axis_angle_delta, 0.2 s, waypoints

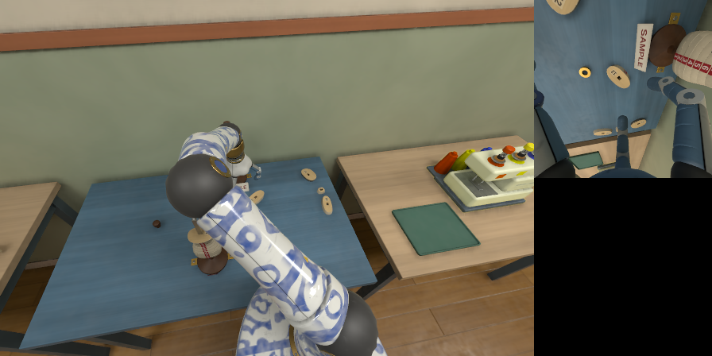R 579 143 155, 18 -10 -98, 85 -48 21, 121, tips 0 -111 127, 41 23 147, -41 23 147. Base. Camera 17 139 803, 65 -10 -76, -15 -99 0

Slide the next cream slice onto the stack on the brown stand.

position: 3.4 -9.0 -2.7; rotation: 0.09 0.19 0.98 16.6; gripper: 12.1; thumb: 0.0 0.0 0.0; index: 0.1 0.0 0.1; middle: 0.0 0.0 0.0
base: 0.0 0.0 0.0
